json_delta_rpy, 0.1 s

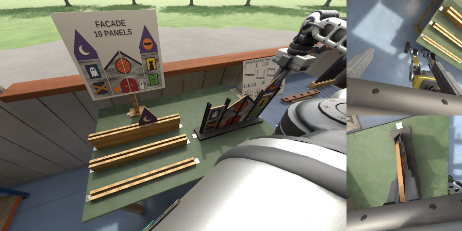R 200 -699 272, 0 0 -100, -95 32 0, 5. L 401 331 560, 0 0 -100, 0 -100 0, 110. Base. Head -37 47. Camera 104 -48 550, 55 -41 -73, -60 -80 0

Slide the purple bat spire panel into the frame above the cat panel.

{"right": {"position": {"x": -0.1, "y": -0.2, "z": -0.5}, "grip": 0.00}}
